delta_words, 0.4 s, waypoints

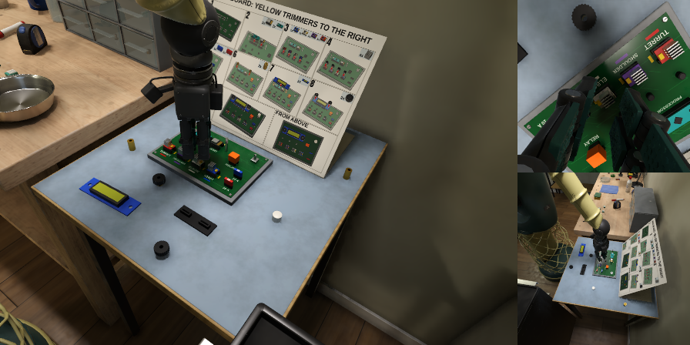R -86 424 503, 0 100 -1, -3 1 100, 25. Base. Camera 494, 6 70 72, 100 -9 0

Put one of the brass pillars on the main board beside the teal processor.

R left 110 away 40 ccw 40 open 1
